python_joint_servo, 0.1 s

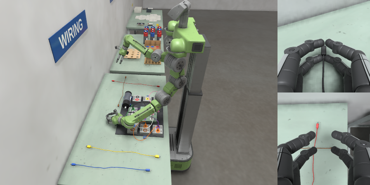R joints 20 -18 94 41 47 -116 111, 568 -338 1024, 41 0 -91, 0 -100 0, 30, tips 18 -23 147, 18 23 146, -18 23 147, -18 -23 147. L joints 35 -17 50 43 95 -81 16, 564 262 826, 74 -56 -38, -61 -79 0, 0, tips 18 10 144, 18 -7 143, -18 -9 144, -18 9 144. Torso joints 724. Base. Camera 233 1405 1925, 6 -80 -59, -100 -8 0
right.servo_j([0.351, -0.309, 1.644, 0.714, 0.816, -2.022, 1.936])
right.gripper.move(0.030)
right.move_thumb(0.018, -0.023, 0.147)
right.move_index(0.018, 0.023, 0.146)
right.move_middle(-0.018, 0.023, 0.147)
right.move_ring(-0.018, -0.023, 0.147)
left.servo_j([0.605, -0.290, 0.876, 0.744, 1.653, -1.416, 0.286])
left.gripper.move(0.000)
left.move_thumb(0.018, 0.010, 0.144)
left.move_index(0.018, -0.007, 0.143)
left.move_middle(-0.018, -0.009, 0.144)
left.move_ring(-0.018, 0.009, 0.144)
torso.move(0.724)
base.move(0.000, 0.000, 0.000)

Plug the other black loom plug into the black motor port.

right.servo_j([0.350, -0.306, 1.642, 0.712, 0.816, -2.022, 1.936])
right.move_ring(-0.018, -0.023, 0.146)
left.servo_j([0.605, -0.288, 0.873, 0.742, 1.652, -1.414, 0.285])
left.gripper.move(0.016)
left.move_thumb(0.018, 0.016, 0.147)
left.move_index(0.018, -0.016, 0.147)
left.move_middle(-0.018, -0.020, 0.148)
left.move_ring(-0.018, 0.020, 0.148)
